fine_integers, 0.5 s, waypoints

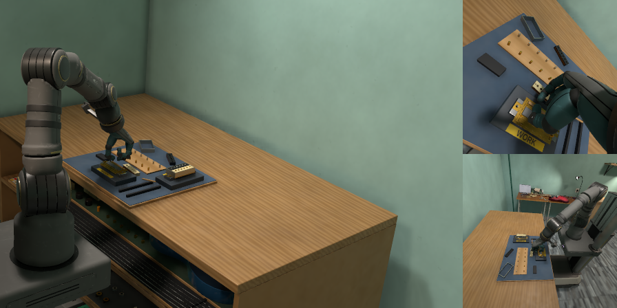R 410 244 45, -23 7 -97, 97 -10 -24, 1, tips 15 29 90, 15 50 91, 6 36 60. Base. Camera -618 -1243 843, 65 66 -38, 73 -67 10
41028,24382,4452,-21765,-19507,1845,100,1457,2940,9023,1539,4975,9133,567,3625,6039,0,0,0

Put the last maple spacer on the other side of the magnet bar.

44078,17044,4870,-23705,-21127,2153,137,1465,2982,9032,1463,4941,9119,566,3637,6212,-2,-11,0
